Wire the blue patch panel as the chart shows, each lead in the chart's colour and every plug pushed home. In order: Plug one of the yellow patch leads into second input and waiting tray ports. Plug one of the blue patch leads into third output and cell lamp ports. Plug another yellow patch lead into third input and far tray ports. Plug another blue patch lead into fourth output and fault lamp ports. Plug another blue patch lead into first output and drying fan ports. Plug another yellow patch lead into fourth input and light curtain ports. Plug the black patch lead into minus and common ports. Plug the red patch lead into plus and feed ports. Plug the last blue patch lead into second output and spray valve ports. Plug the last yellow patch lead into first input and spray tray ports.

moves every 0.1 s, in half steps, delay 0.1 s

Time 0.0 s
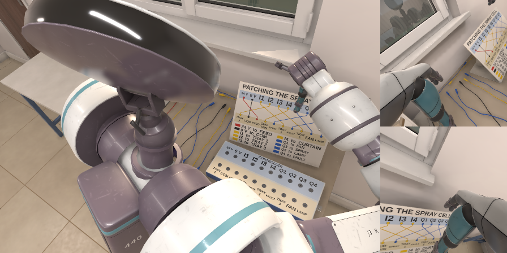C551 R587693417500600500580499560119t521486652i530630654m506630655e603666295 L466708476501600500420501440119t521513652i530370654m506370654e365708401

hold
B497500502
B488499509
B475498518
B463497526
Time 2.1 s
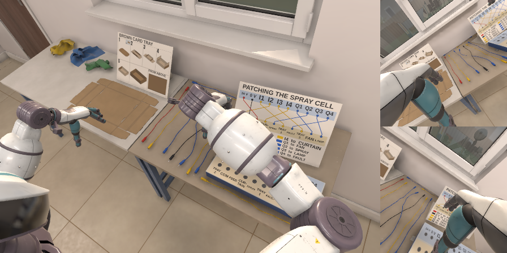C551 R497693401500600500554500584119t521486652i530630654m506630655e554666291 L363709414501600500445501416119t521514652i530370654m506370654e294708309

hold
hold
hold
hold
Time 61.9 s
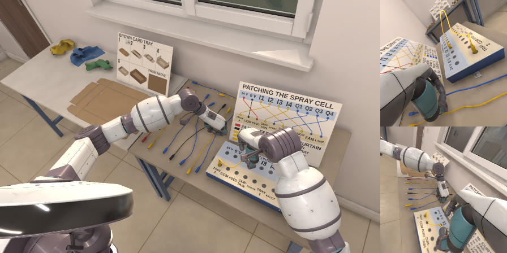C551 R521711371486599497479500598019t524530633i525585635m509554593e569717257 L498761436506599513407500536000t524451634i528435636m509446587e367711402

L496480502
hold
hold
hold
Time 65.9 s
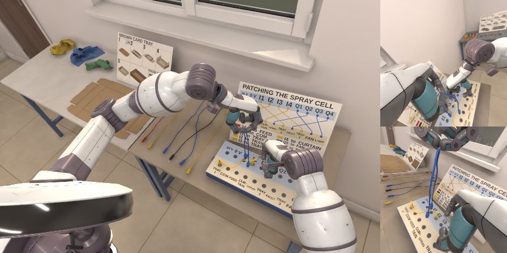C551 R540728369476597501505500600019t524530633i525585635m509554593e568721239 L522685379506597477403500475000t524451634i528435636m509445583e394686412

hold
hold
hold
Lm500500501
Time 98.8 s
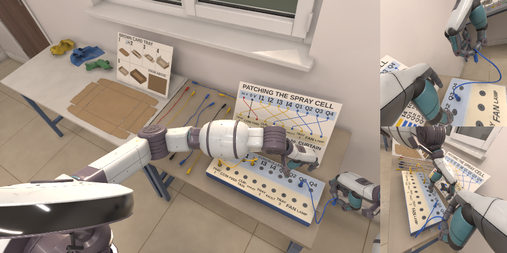C551 R596736336483598495480502598000t524545634i528565636m509555579e572708213 L574744370502600494402500479048t521489653i521395654m509445593e435705391

R444488519 L443480520491500499500
R437490521 L443484493493500500500
R440498521 L446488466494500501500e457508515
R451512516 L451492442e466510510
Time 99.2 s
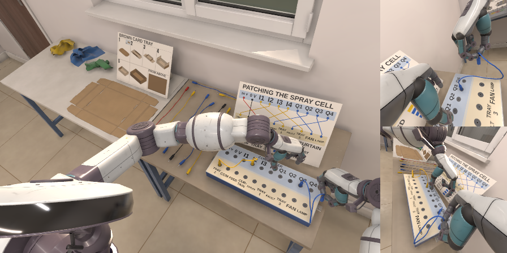C551 R584734340484599494480502598000t524545634i528565636m509555579e572710214 L561739373503599488402501479048t521489653i521395654m509445593e421706397

R467526511 L454494427e473514503
R481538506 L458496425e481514499
R492546501 L463496431e487512498
R500542500 L470498446e491510499
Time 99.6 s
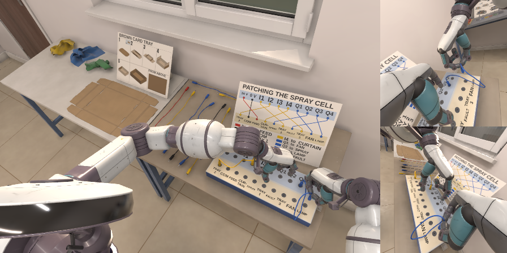C551 R577740342484598494480502598000t524545634i528565636m509555579e570713214 L551738358503599487402501479048t521489653i521395654m509445593e416709397

R500534500 L480498463
R500524500 L490500480
R500516500 L496500492
R500508500
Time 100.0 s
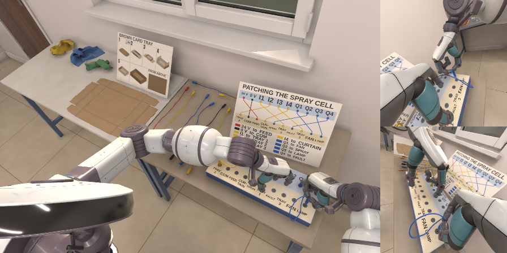C551 R577746342483598494480502598000t524545634i528565636m509555579e568715213 L547737351503599487402500479048t521489653i521395654m509445593e415710397

hold
hold
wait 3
R500506500
R500510500
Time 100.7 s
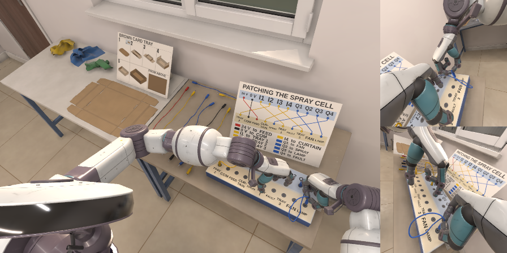C551 R577748342483598495480502598000t524545634i528565636m509555579e568715213 L547737351503599486402500480048t521489653i521395654m509445593e415710397

R500512500
R500510500
R500512500
R500514500
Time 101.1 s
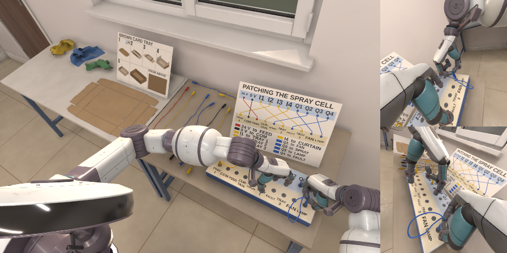C551 R577750342483598495480502598000t524545634i528565636m509555579e568716213 L547737351503599486402500480048t521489653i521395654m509445593e415710397

R500516500
R500514500499500502500
R500512500
hold
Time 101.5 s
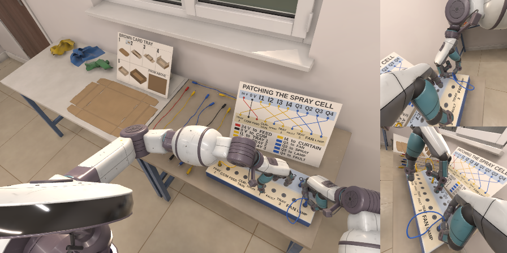C551 R577752342483598494480502598000t524545634i528565636m509555579e567717213 L547737351503599487402500480048t521489653i521395654m509445593e415710397

hold
hold
hold
R500510500501500491500
R498514499503498485500
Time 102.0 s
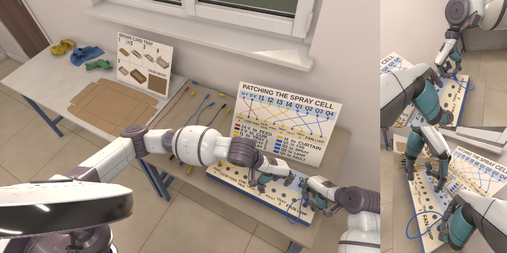C551 R577753342483598494480502598000t524545633i528565636m509555579e567717213 L547737351503599486402500480048t521489653i521395654m509445593e415710397

R497520498503498482500
R497526498503500485500
R498534499501500491500
R501538498
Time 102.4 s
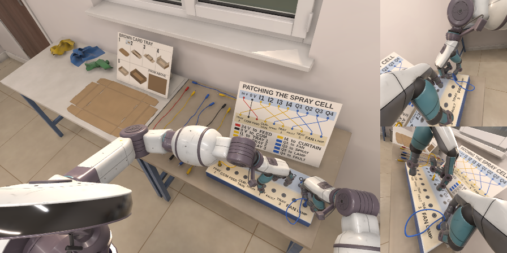C551 R577755342494600497480502598000t524544633i528565635m509555579e566717210 L546737351503599486402500480048t521489653i521395654m509445593e415710397

R501536498
R502532497
R501516498
R500508497
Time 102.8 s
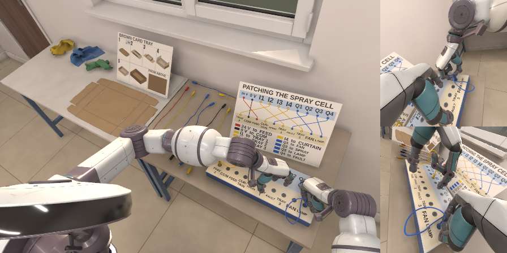C551 R578756342495600497479502598000t524544633i528565634m509555579e566717211 L546737351503599486402500479048t521489653i521395654m509445593e415711397

R498506496
hold
hold
hold
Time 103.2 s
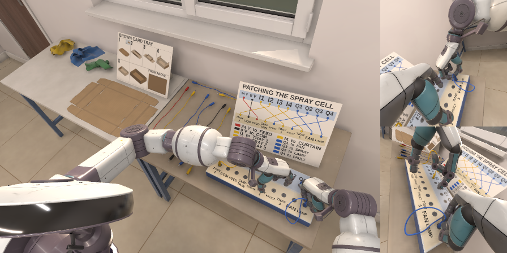C551 R578756342495600497479502598000t523545633i528566635m509555579e566717210 L547737351503599486402500480048t521489653i521395654m509445593e415710397

hold
R498508499t501504501i500497501m500501501 L502488501t500497497i500505494
R498506499t502493510i497511512m500500506 L503474502t501493490i501508488
Rt496476518i495529518m500499511 L504452505t503489483i503509484
R500508497t498469517i494537516m500499511 L504434508t503491484i503508487
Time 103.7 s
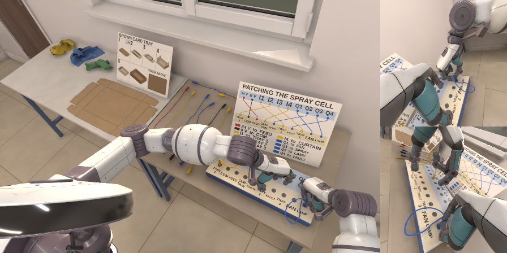C551 R578755342495600497479502598000t524541640i527565639m509555583e567717210 L547733351503599486402500480038t522483647i522403645m509445593e417708398

R501514498t499476508i494541512 L503422512t501492490i502509493e513456517
R503494502t501489502i497527501m500500504 L499422519t500492496i501509498e507452520
R503482502t501494501i499518500 L485440531503502500500t500490499i501510500
R504476501t499497501 L471466546504504501500t500493500i501505500
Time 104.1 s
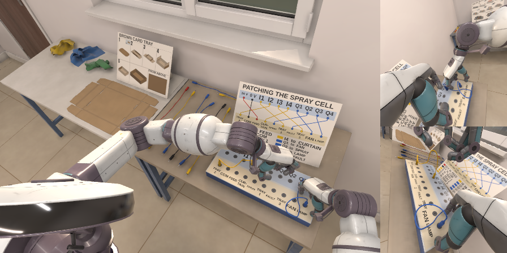C551 R578756342495600496479503598047t522513653i521608654m509554592e566717210 L547719354503599487402500480023t524473633i525413635m509445593e419701400

R513464502i500501500 L461494563507506500500t500497500i500504500
R522454504i500491501 L451516573509506501500i500502500
R527440500i501489501 L445530579509506501500t500499500
R528426496i501491501 L444532580509506501500t500497500e423498518
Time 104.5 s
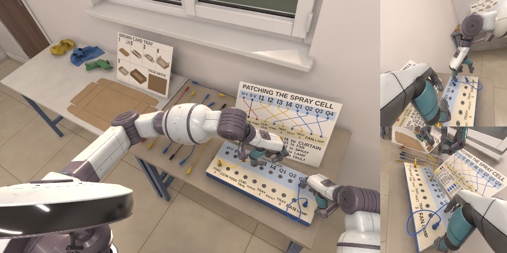C551 R580748342495600497479502598054t521510654i521615654m509554593e568714212 L539716366502600492401501483013t524466633i526420635m509445593e409698405

R528412488i500496500 L445532579509508501500t500499499i500502499m500500499e422494515
R526406484 L444530580509508501500i500500499m499500500e425496512
R523412482 L444532580509506501500i500501500e427498509
R517426483 L444534580509506501500t500499501i500499501
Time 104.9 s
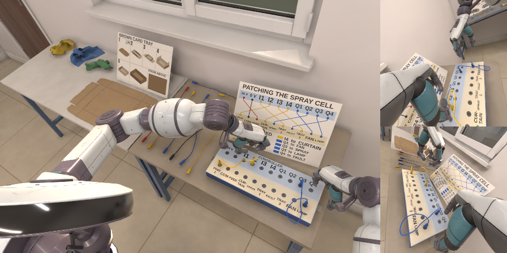C551 R587730340495600497479502598049t521510654i521606655m509554593e573707212 L527723384501600499401501489011t524465633i526421635m508445593e392697408

R514442488 L446532582509506501500
R508464493 L444532580509506501500t500499500m501500500
R504484498 L444532580509508501500
L446532582509508501500e440490501
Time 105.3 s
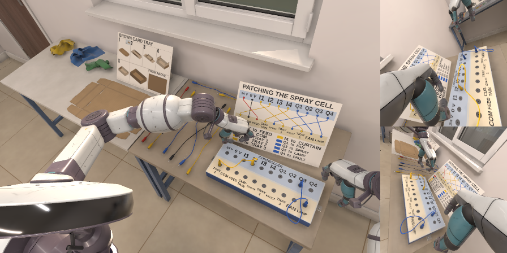C551 R589717338495600497479502598049t521510654i521606655m509554593e575701212 L515730402501600505400501493010t524464634i526420636m508445593e377697409

L445534579509506501500e444490499
L446536577509504501500e449494495
L451542571506504502500
L456548564504504501500
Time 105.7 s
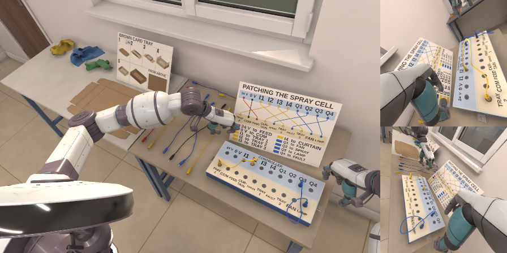C551 R589717337495600496479502598049t521510654i521606655m509554593e575701213 L504737419500599512400501498010t524464633i526420636m509445593e365696408

L460554558
L464556553
L469554546
L473546537
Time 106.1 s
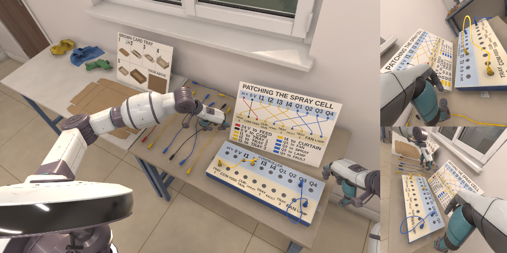C551 R589717337495600496479503598049t521510654i521606655m509554593e575701213 L494750434500599513400500500010t524464633i526420636m509445593e356699406

L481534526
L489520519
L495510506
L499504502
